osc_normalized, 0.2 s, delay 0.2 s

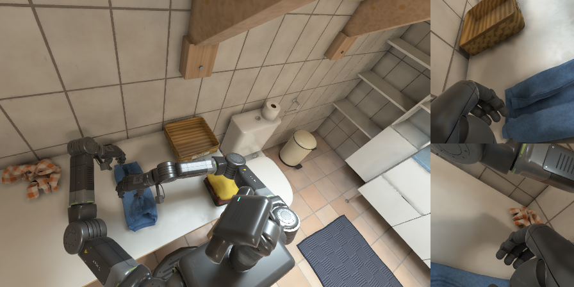R 443 182 96, 8 22 -97, 37 90 23, 36, tips 15 21 124, 21 72 125, 4 72 125, -12 73 122, -28 75 109. L 615 194 83, -3 6 -100, -32 95 6, 34, tips 15 -22 124, 21 -71 125, 4 -72 125, -12 -72 122, -28 -74 109. Base. Camera 30 235 994, 45 -47 -76, -48 -84 23

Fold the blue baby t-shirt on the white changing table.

[0.198, -0.160, 0.003, -0.052, 0.057, -0.174, 0.26, 0.000, 0.000, 0.000, 0.000, 0.000, 0.000, 0.000, 0.000, 0.000, 0.000, 0.000, 0.000, 0.000, 0.000, 0.000, 0.004, 0.029, 0.001, -0.042, 0.009, 0.180, 0.29, 0.000, 0.000, 0.000, 0.000, 0.000, 0.000, 0.000, 0.000, 0.000, 0.000, 0.000, 0.000, 0.000, 0.000, 0.000, 0.000, 0.000, 0.000]
